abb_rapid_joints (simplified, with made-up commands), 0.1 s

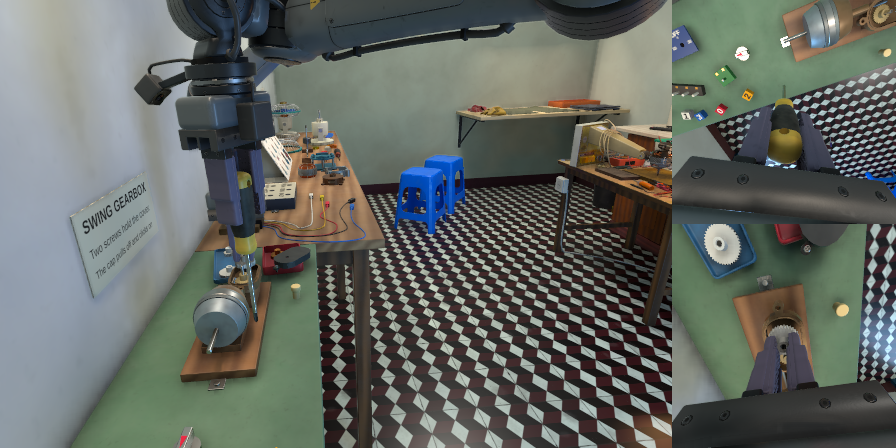R joints 32 8 -82 69 -57 -50 38, 299 16 104, 0 0 -100, -100 -5 0, 13. L joints -26 25 -25 128 67 -101 120, 230 266 270, -1 0 -100, -46 -89 0, 30. Torso joints 729. Base. Camera 120 704 409, 1 -94 -35, -100 1 -4
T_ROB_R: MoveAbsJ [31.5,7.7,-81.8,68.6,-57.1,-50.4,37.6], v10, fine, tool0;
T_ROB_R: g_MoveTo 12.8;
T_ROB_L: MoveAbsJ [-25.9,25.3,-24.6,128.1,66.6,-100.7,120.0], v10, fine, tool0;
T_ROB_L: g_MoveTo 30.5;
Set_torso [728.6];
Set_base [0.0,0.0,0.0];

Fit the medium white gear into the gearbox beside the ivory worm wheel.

T_ROB_R: MoveAbsJ [31.5,7.6,-82.0,68.2,-56.6,-50.1,37.3], v20, fine, tool0;
T_ROB_R: g_MoveTo 0.0;
T_ROB_L: g_MoveTo 0.3;
Set_base [0.1,0.0,0.0];
